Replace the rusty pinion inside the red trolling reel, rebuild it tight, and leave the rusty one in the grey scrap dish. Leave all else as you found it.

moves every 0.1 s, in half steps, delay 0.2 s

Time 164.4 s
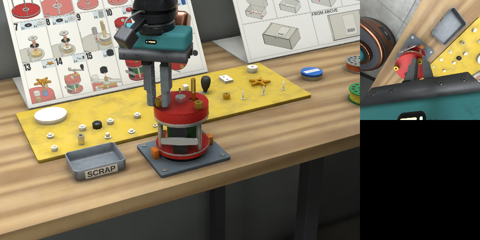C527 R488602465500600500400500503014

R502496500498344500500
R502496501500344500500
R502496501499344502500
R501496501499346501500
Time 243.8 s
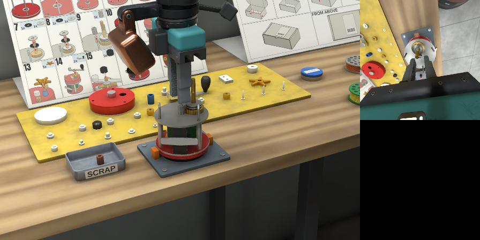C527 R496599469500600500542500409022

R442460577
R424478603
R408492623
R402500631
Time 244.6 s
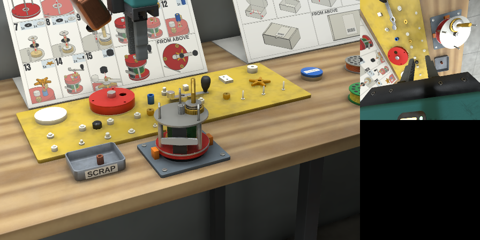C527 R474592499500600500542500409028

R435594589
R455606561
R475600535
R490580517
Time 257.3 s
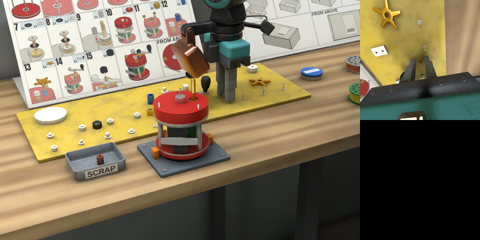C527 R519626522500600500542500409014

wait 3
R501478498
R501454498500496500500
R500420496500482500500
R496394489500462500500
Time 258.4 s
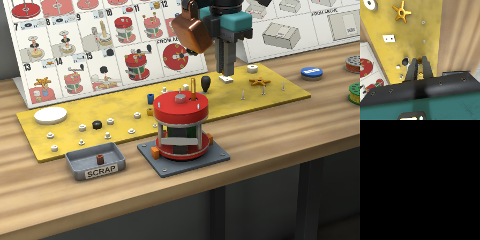C527 R518607519500600500567500426013

R439416390500364500500
R432446375500364500500
R428472363498362501500
R427490362498364500500
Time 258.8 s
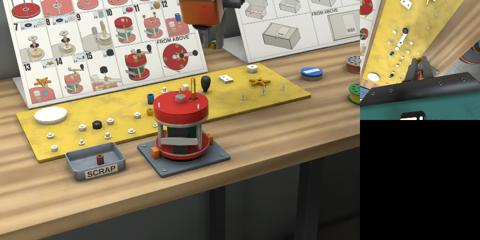C527 R508591502500600501600500497013

R434510372498372500500
R443530391498386500500
R463544426498414499500
R479548458500444500500
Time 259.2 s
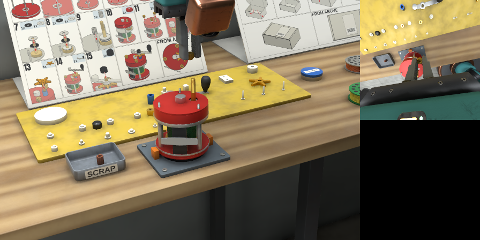C527 R498593483500600500580500560013

R494536482499470502500
R500520494
hold
hold
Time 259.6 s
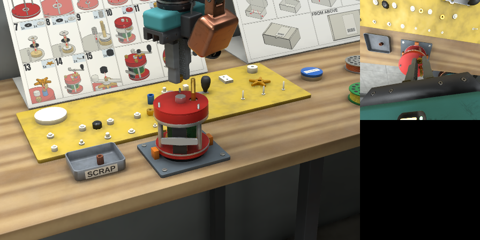C527 R496599479500600500568500573013

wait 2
R503498500
R504502499
R504506499
R504508499
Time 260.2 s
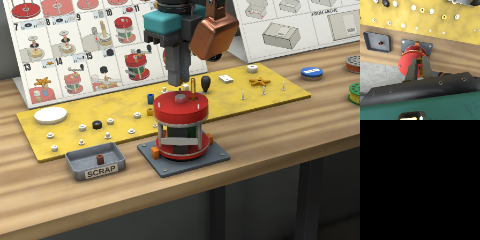C527 R496599479500600500568500574013

R504508499
R503506500
R503506500
R503506500
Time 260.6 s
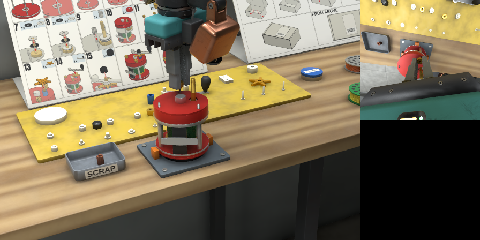C527 R496601479500600500568500574013

R503508500
hold
hold
hold
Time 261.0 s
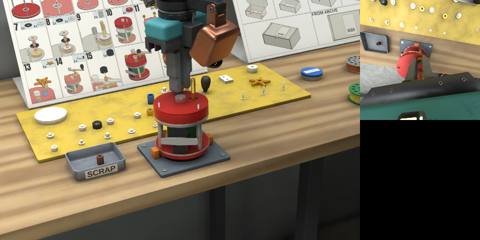C527 R496602479500600500568500574013

R501500499500546500500
R501500499500592500500
R501500499500632500500
R501500498500648500500
R503500499500654500500
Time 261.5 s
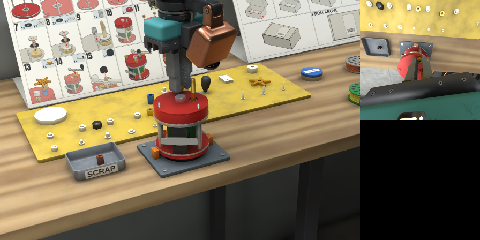C527 R496602479500600500584500554013

R502500499500656500500
R502500500500656500500
R502500500500658500500
R504500499500658500500
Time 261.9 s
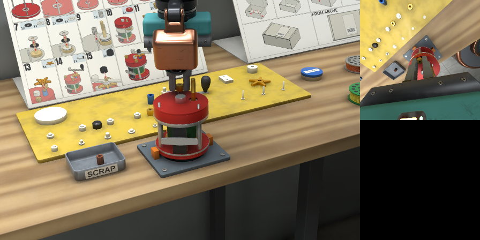C527 R496602479500600500597500477013

R504500500500658500500
R504500499500656500500
R504500498500656500500
R504500500500656500500
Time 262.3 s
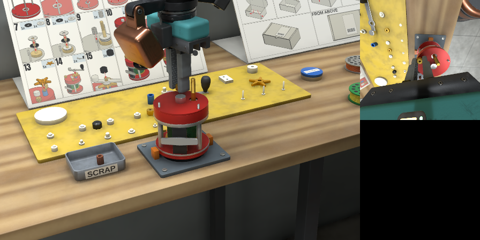C527 R496602479500600500548500412013

R504500499500656500500
R504500498500658500500
R503500497500658500500
R504500498500658500500
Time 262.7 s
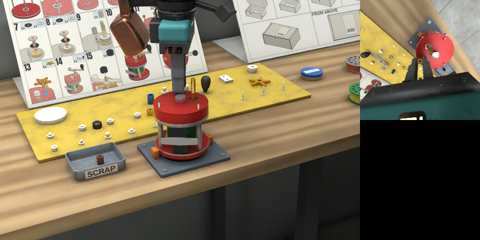C527 R496602479499600500469500405013

R505500496500656500500
R503500497499656499500
R504500498498656499500
R503500497498656499500
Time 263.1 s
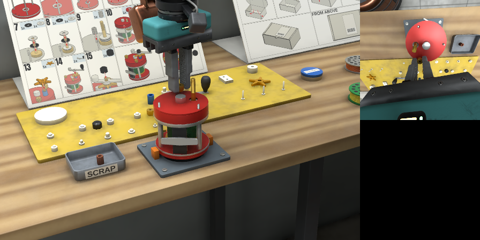C527 R496602480500600501405500469013

R502500496500658500500
R504500496500658500500
R503500497500658500500
R503500496498656501500
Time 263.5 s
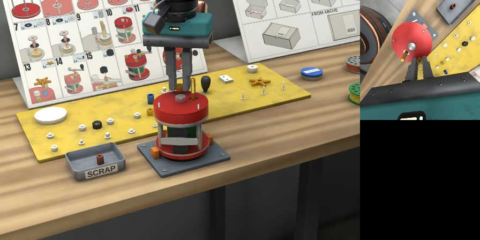C527 R496602480500600500408500540013

R502500496498648501500
R502500497499610502500
R502500496500558500510
R501500498498484499500
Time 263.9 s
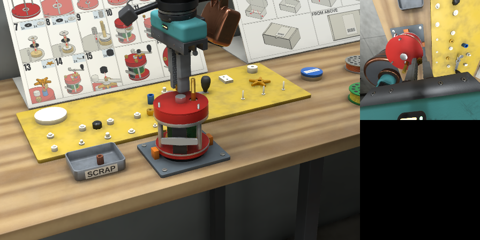C527 R496602479500600501472500596013

R500500498498422500500
R502498500498378500500
R503496499500358500500
R503496499500350500500
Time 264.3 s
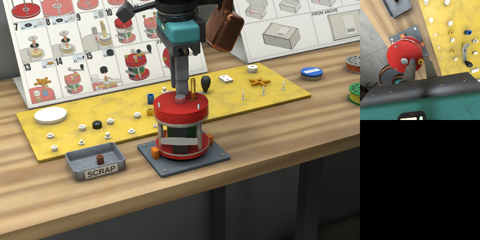C527 R496602479500600500460500592023

R503496500500348500500
R503496500498346501500
R503496501499346503500
R502496499501346502500
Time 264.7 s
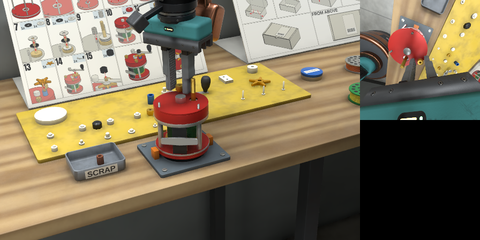C527 R496602479501600500404501526023

R504498500500346502500
R502498500500346500500
R504498501500348500500
R503496499500348500500
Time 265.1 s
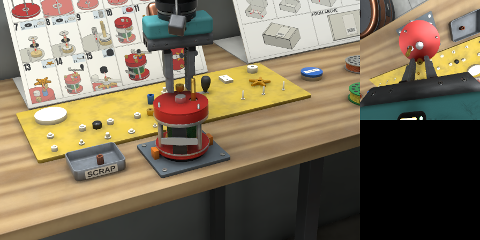C527 R496602479500600500410500456023

R503496500500348500500
R502496499498346501500
R503498501498346501500
R502498500498346500500
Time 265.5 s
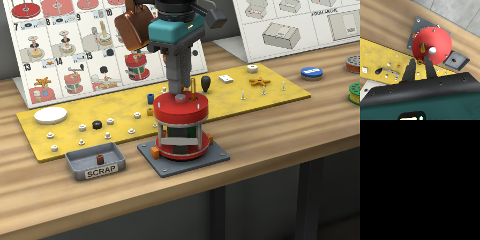C527 R496602479500600500480500402023

R504498500500348500500
R502496498500348500500
R503496499500348500500
R503496500500346500500
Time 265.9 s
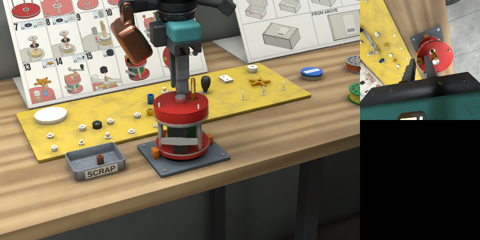C527 R496602479500600500557500418023

R503498500500346500500
R503498501500346500500
R503498501500346500500
R502498502500346500500
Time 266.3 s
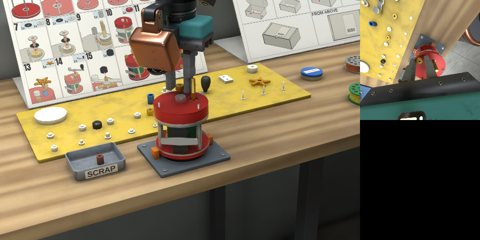C527 R496602479500600500599500486023

R502496500500348500500
R502496501500376500500
R503496499500420500486
R503498500498490499500
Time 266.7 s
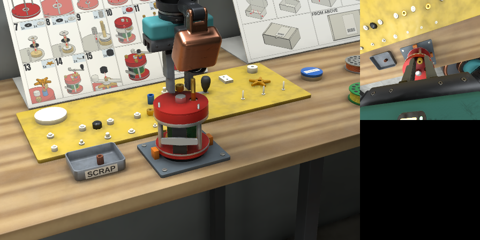C527 R496602479500600500584500554023

R503498500499558499500
R501498499500612500500
R501498498500640500500
R503498499500652500496
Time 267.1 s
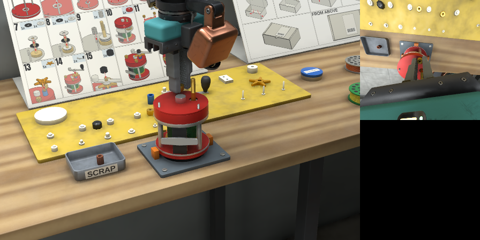C527 R496602479500600500581500559014

R503498499500654500504
R502498498500654500500
R502498500500654500500
R504498499500656500500
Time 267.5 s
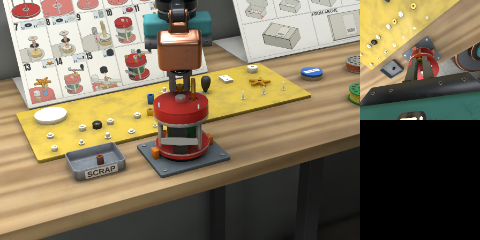C527 R496602479500600500599500484014

R504498498500656500500
R504498499500656500500
R504498498500656500500
R503498499500656500500
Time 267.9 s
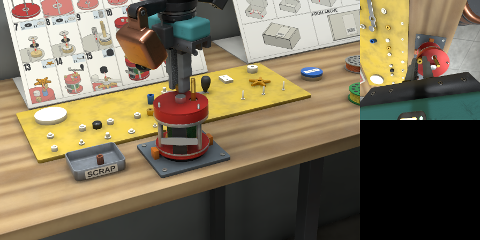C527 R496602479500600500546500411014

R504498499500656500500
R504498498500656500500
R504498497500656500500
R504498499500656500500
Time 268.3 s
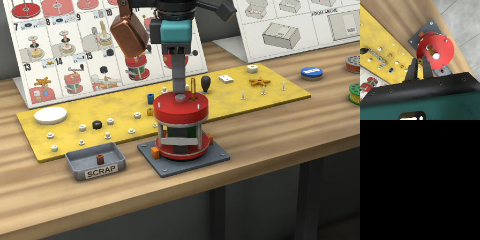C527 R496602479500600500466500406014

R503498498500656500500
R503498497500654500500
R504498498501654498500
R503498497501656498500
